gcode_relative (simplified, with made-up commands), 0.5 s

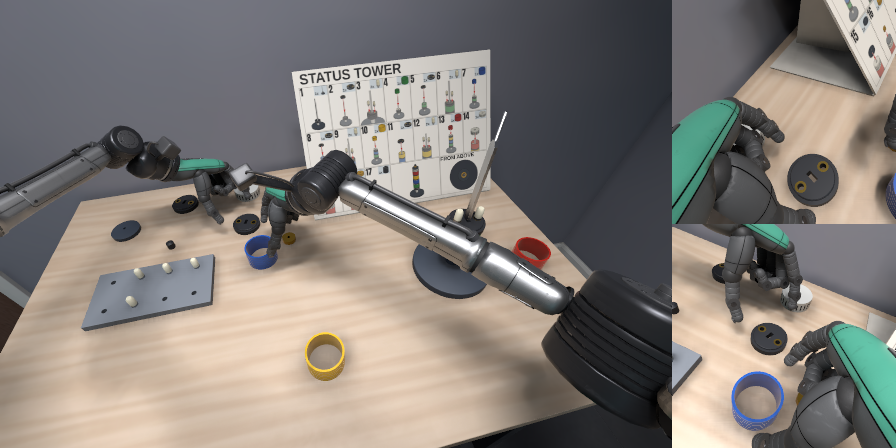R 523 236 832, -20 36 -91, 88 48 0, 49, tips 15 3 124, 15 90 125, 6 44 74, -10 41 66, -22 39 59. L 602 347 814, -11 -38 -92, -96 28 0, 48, tips 15 -3 124, 15 -90 126, 7 -44 74, -10 -40 66, -22 -39 59. Base. Head 12 35. Camera 162 19 1251, 68 17 -71, 20 -98 -4

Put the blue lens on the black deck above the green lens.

T1 G91 G1 X0.6 Y1.7 Z-2.1 A0.0 B0.0 C0.0 S48.5
